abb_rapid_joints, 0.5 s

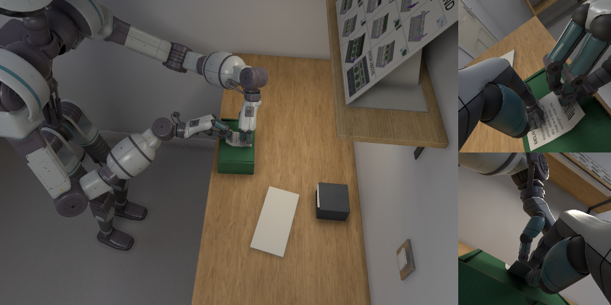R joints 22 12 -48 112 -55 -44 65, 631 122 973, 79 18 -58, 57 11 81, 0, tips 21 45 153, 29 64 154, 6 65 155. L joints 50 28 -29 90 69 -86 -45, 704 135 960, 0 0 -100, -23 97 0, 0, tips 20 -52 153, 30 -63 154, 6 -62 153. Torso joints 547. Base. Camera 916 -831 2220, -16 56 -81, 96 28 0
T_ROB_R: MoveAbsJ [21.9,12.3,-48.2,111.9,-54.8,-43.5,64.7], vmax, fine, tool0;
T_ROB_R: g_MoveTo 0.0;
T_ROB_R: Set_thumb [20.7,45.2,153.4];
T_ROB_R: Set_index [28.6,64.1,154.4];
T_ROB_R: Set_middle [5.7,64.5,154.5];
T_ROB_L: MoveAbsJ [50.5,28.3,-28.8,90.1,69.5,-86.3,-45.0], vmax, fine, tool0;
T_ROB_L: g_MoveTo 0.0;
T_ROB_L: Set_thumb [19.9,-51.6,152.6];
T_ROB_L: Set_index [30.0,-62.7,154.0];
T_ROB_L: Set_middle [6.3,-61.6,153.0];
Set_torso [546.7];
Set_base [0.0,0.0,0.0];

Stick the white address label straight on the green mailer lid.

T_ROB_R: MoveAbsJ [22.2,12.4,-48.2,112.4,-54.3,-43.8,64.1], vmax, fine, tool0;
T_ROB_R: g_MoveTo 20.5;
T_ROB_R: Set_thumb [21.4,34.9,152.2];
T_ROB_R: Set_index [29.1,76.5,154.4];
T_ROB_R: Set_middle [5.7,77.2,154.5];
T_ROB_L: MoveAbsJ [50.1,28.3,-29.1,89.8,69.0,-85.8,-45.7], vmax, fine, tool0;
T_ROB_L: Set_thumb [22.6,-68.2,146.7];
T_ROB_L: Set_index [29.4,-53.3,150.1];
T_ROB_L: Set_middle [5.8,-59.3,152.1];
Set_torso [545.9];
